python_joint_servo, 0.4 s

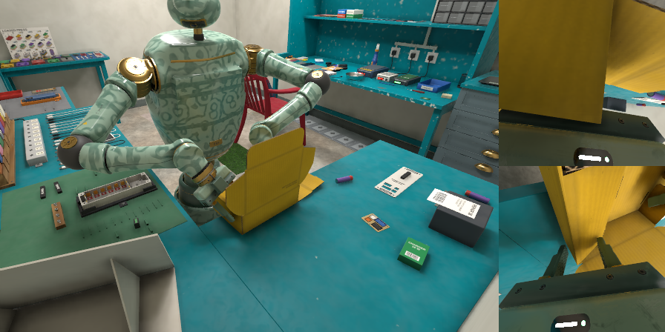R joints 60 53 -66 115 66 -62 71, 541 -163 63, 52 41 -75, -22 91 34, 55. L joints 94 17 -118 109 54 -93 142, 531 51 30, 72 0 -69, 0 100 0, 2. Torso joints 273. Base. Camera 1037 -490 578, -68 51 -53, 60 80 -1
right.servo_j([1.054, 0.917, -1.153, 1.998, 1.160, -1.074, 1.246])
right.gripper.move(0.055)
left.servo_j([1.643, 0.300, -2.055, 1.909, 0.940, -1.623, 2.473])
left.gripper.move(0.002)
torso.move(0.273)
base.move(0.000, 0.000, 0.000)

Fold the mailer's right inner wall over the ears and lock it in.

right.servo_j([0.987, 0.805, -1.199, 2.090, 0.809, -1.490, 1.658])
left.servo_j([1.632, 0.297, -2.065, 1.900, 0.917, -1.625, 2.484])
left.gripper.move(0.000)
